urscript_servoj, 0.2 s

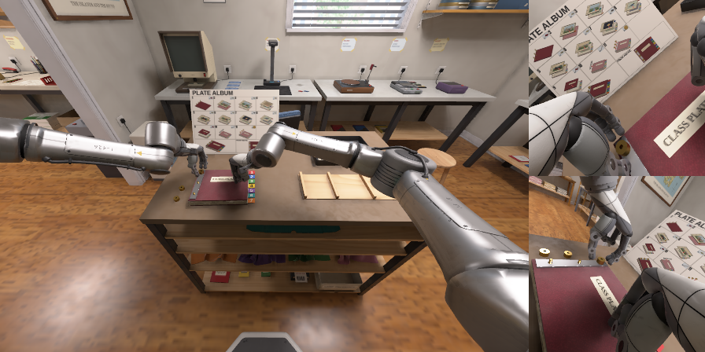R joints 73 31 -65 86 -118 51 -146, 634 108 43, 0 18 -98, 76 63 12, 0, tips 22 48 87, 18 52 135, 7 47 80, -11 44 72. L joints 91 70 -109 112 49 -40 78, 687 263 55, -1 -1 -100, -99 15 1, 34, tips 14 -25 134, 26 -76 135, 7 -76 135, -11 -43 71. Torso joints 691. Base. Head 0 42. Camera 137 2 516, 74 0 -67, 0 -100 0
servoj([1.2659, 0.5473, -1.1284, 1.5064, -2.0593, 0.8897, -2.5432]) # right
rq_move(255) # right
set_thumb([0.022, 0.048, 0.087]) # right
set_index([0.018, 0.052, 0.135]) # right
set_middle([0.007, 0.047, 0.080]) # right
set_ring([-0.011, 0.044, 0.072]) # right
servoj([1.5867, 1.2140, -1.9086, 1.9632, 0.8607, -0.6994, 1.3666]) # left
rq_move(171) # left
set_thumb([0.014, -0.025, 0.134]) # left
set_index([0.026, -0.076, 0.135]) # left
set_middle([0.007, -0.076, 0.135]) # left
set_ring([-0.011, -0.043, 0.071]) # left
set_torso([0.691])
set_base([0.000, 0.000, 0.0000])
set_head([0.0008, 0.7317])

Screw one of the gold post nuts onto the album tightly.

servoj([1.2602, 0.5403, -1.1343, 1.4938, -2.0609, 0.8854, -2.5492]) # right
set_index([0.015, 0.066, 0.138]) # right
set_middle([0.006, 0.047, 0.080]) # right
set_ring([-0.011, 0.043, 0.072]) # right
servoj([1.5777, 1.1233, -1.8577, 1.9876, 0.8490, -1.0986, 1.8461]) # left
set_ring([-0.011, -0.044, 0.071]) # left
set_torso([0.690])
set_base([0.000, 0.000, 0.0004])
set_head([0.0035, 0.7329])
